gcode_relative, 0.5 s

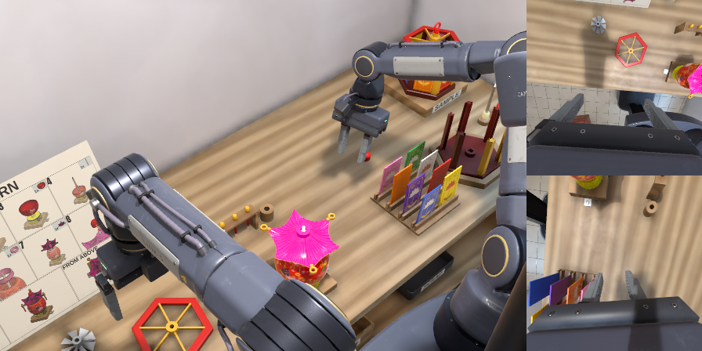R 516 -273 148, -6 22 -97, 97 23 -1, 40. L 377 321 341, 0 0 -100, 0 -100 0, 110. Base. Camera -161 541 1160, 53 -44 -72, -64 -77 -1

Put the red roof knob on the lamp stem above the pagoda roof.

T1 G91 G1 X44.1 Y-91.7 Z-53.8 A-7.6 B-2.2 C10.6 S40.4
